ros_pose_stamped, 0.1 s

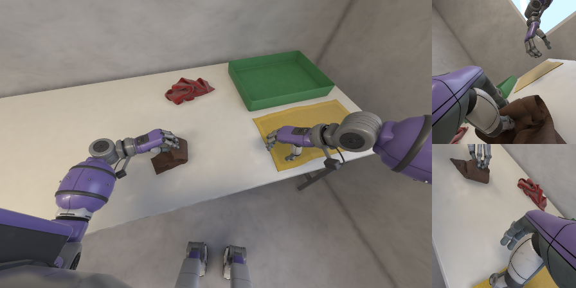R 398 -188 102, 0 0 -100, 57 82 0, 51, tips 15 14 124, 21 80 125, 4 80 125, -12 80 121. L 416 190 59, 32 -57 -76, -37 66 -65, 5, tips 15 -31 125, 22 -52 126, 3 -50 127, -13 -48 122. Base. Head 5 58. Camera 124 6 565, 53 5 -85, 9 -100 0
right_pose: {position: {x: 0.3980, y: -0.1877, z: 0.1016}, orientation: {x: 0.301, y: 0.954, z: 0.000, w: 0.001}}
right_gripper: {position: 0.0508}
right_thumb: {thumb_x: 0.0149, thumb_y: 0.0139, thumb_z: 0.1241}
right_index: {index_x: 0.0210, index_y: 0.0797, index_z: 0.1251}
right_middle: {middle_x: 0.0040, middle_y: 0.0797, middle_z: 0.1250}
right_ring: {ring_x: -0.0125, ring_y: 0.0798, ring_z: 0.1215}
left_pose: {position: {x: 0.4156, y: 0.1895, z: 0.0588}, orientation: {x: -0.235, y: 0.908, z: -0.336, w: 0.090}}
left_gripper: {position: 0.0054}
left_thumb: {thumb_x: 0.0154, thumb_y: -0.0307, thumb_z: 0.1247}
left_index: {index_x: 0.0220, index_y: -0.0518, index_z: 0.1261}
left_middle: {middle_x: 0.0030, middle_y: -0.0504, middle_z: 0.1273}
left_ring: {ring_x: -0.0128, ring_y: -0.0482, ring_z: 0.1222}
base: {forward: 0.0000, left: 0.0000, turn_left: 0.000}
head: {pan: 0.088, tilt: 1.012}

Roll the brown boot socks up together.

right_pose: {position: {x: 0.3980, y: -0.1876, z: 0.1015}, orientation: {x: 0.301, y: 0.954, z: -0.001, w: 0.001}}
right_gripper: {position: 0.0507}
right_thumb: {thumb_x: 0.0150, thumb_y: 0.0139, thumb_z: 0.1241}
right_index: {index_x: 0.0210, index_y: 0.0800, index_z: 0.1251}
right_middle: {middle_x: 0.0040, middle_y: 0.0795, middle_z: 0.1249}
right_ring: {ring_x: -0.0124, ring_y: 0.0794, ring_z: 0.1215}
left_pose: {position: {x: 0.4107, y: 0.1981, z: 0.0507}, orientation: {x: -0.244, y: 0.887, z: -0.377, w: 0.106}}
left_gripper: {position: 0.0000}
left_thumb: {thumb_x: 0.0207, thumb_y: -0.0752, thumb_z: 0.1025}
left_index: {index_x: 0.0173, index_y: -0.0240, index_z: 0.1111}
left_middle: {middle_x: 0.0056, middle_y: -0.0341, middle_z: 0.1176}
left_ring: {ring_x: -0.0125, ring_y: -0.0470, ring_z: 0.1217}
